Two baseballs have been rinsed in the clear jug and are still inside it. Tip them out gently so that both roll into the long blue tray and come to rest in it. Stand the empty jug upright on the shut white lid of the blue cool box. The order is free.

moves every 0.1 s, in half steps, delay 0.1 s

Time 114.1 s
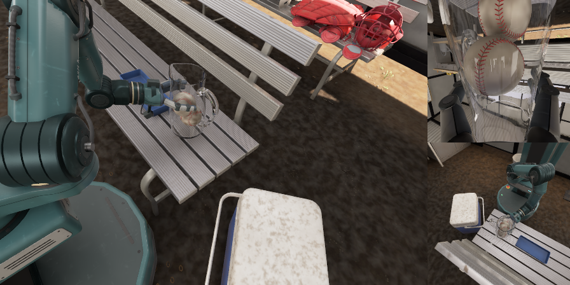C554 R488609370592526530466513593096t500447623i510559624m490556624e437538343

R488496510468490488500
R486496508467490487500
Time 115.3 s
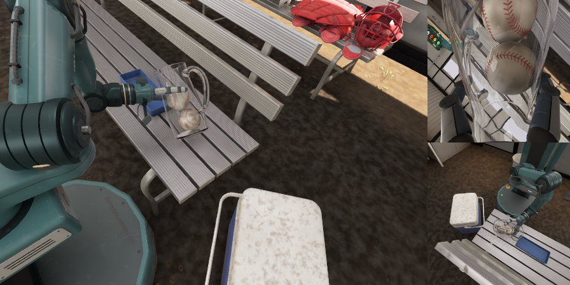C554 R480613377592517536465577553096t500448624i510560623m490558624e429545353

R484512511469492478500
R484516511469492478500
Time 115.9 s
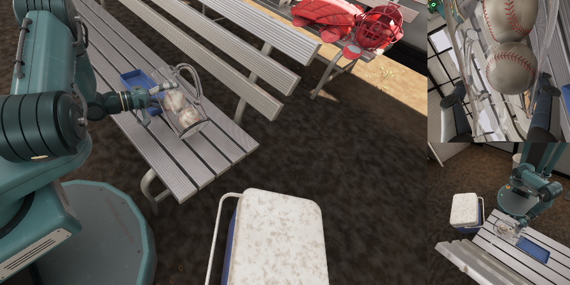C554 R475620382592507539483596523096t500449624i510561623m490559623e423558360

R483522513468494476500
R485520513470496475500
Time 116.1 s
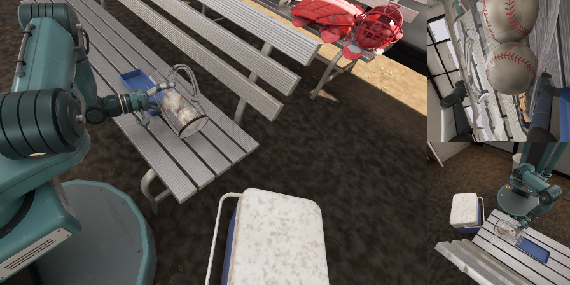C554 R473623384591503541492599509096t500449624i510561623m490559623e421563361

R485516513473496477500
R486512510476498480500t500530499i500467505m500470504
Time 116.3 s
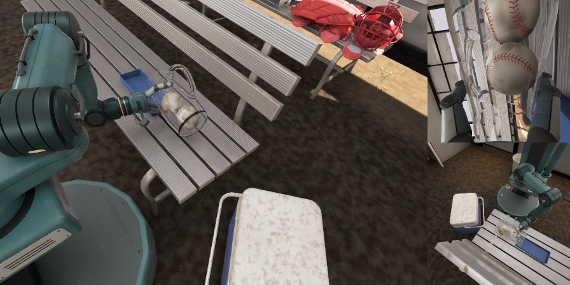C554 R472625385591501542498600502096t500449624i510562623m490559623e420567362

R490506509481498485500
R493500506486498487500
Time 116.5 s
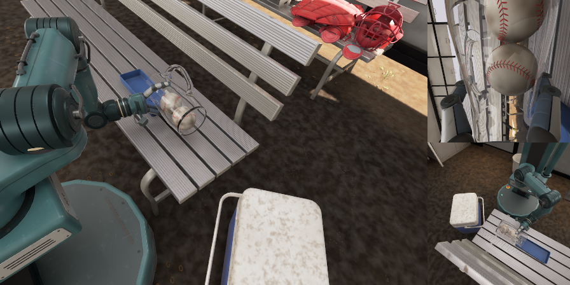C554 R471626386591499542503600495096t500449624i510561623m490559623e419569363

R496498501491500492500
R498498501495500495500
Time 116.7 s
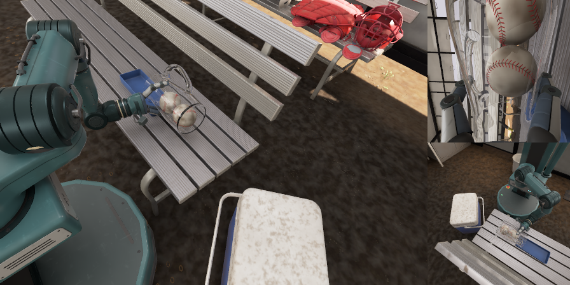C554 R471627386591498542506600492096t500449624i510561623m490559623e419570363

R498496501496500495500
R498494501496500495500
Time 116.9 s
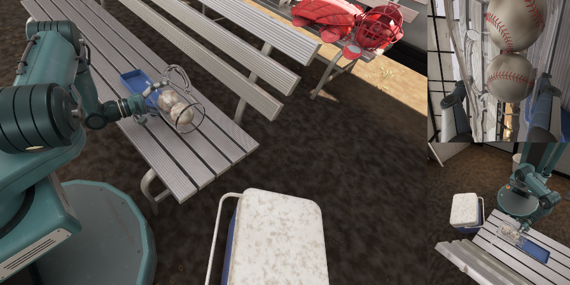C554 R470627387591498542507599492096t500449624i510561623m490559623e419571363

R498492499495500495500
R499492498
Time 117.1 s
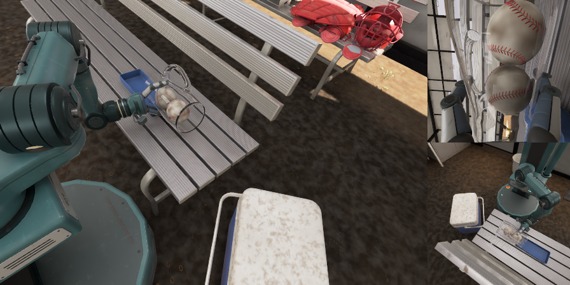C554 R470627387591497542508599490096t500449624i510561623m490559623e418571363

R500492500496500495500
R500492500496500495500
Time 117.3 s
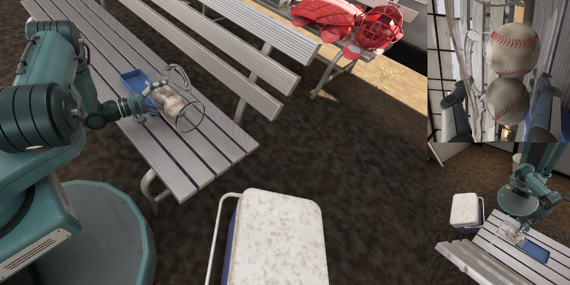C554 R470627387591497542508599490096t500449624i510561623m490559623e418570363

R498492501496500495500
R498492499496500495500
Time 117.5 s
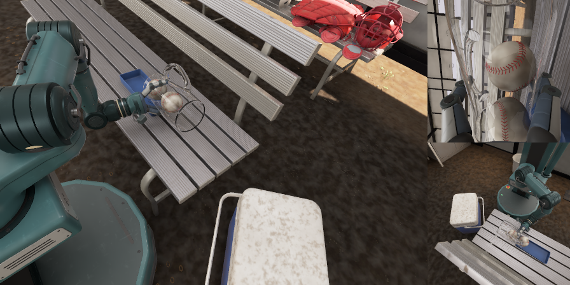C554 R470626387590496542510599489096t500449624i510561623m490559623e418570364

hold
R500494500495500497500
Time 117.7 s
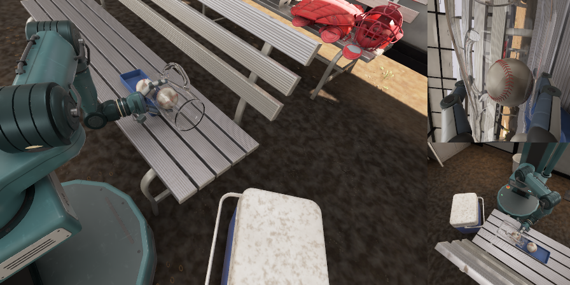C554 R470626387590496542510599488096t500449624i510561623m490559623e418571364

R500492500495500495500
R498492501t500529499i500466505
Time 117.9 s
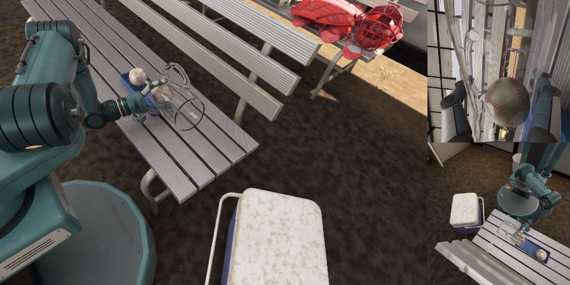C554 R470626387590496542511598486096t500449624i510561623m490559623e418570364

R498494499497500497500
R498494501497500497500
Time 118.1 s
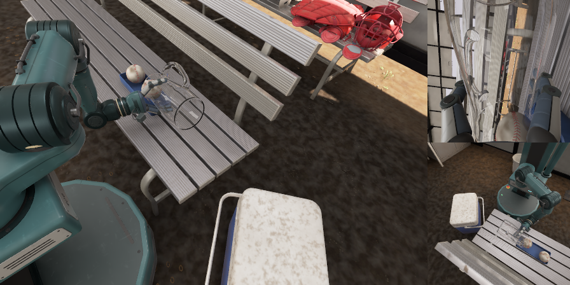C554 R470625388590496543512598486096t500449624i510561623m490559623e418570364

hold
hold
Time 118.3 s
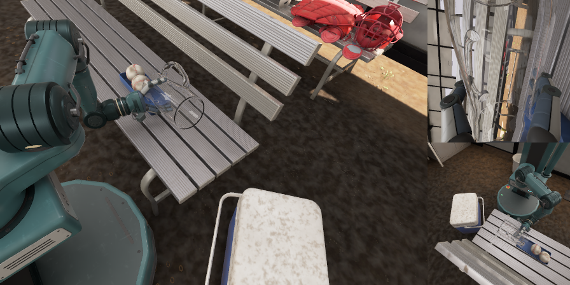C554 R470625388590495543512598485096t500449624i510561623m490558623e418570364

hold
hold
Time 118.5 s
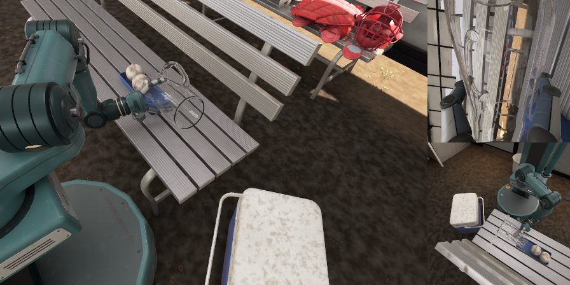C554 R470625388590495543512598485096t500449624i510561623m490558623e418570364

hold
hold
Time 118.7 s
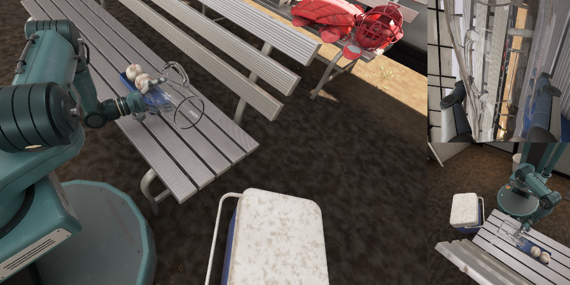C554 R470625388590495543512598485096t500449624i510561623m490558623e418570364

R505486490505500503500
R512476482513502509500
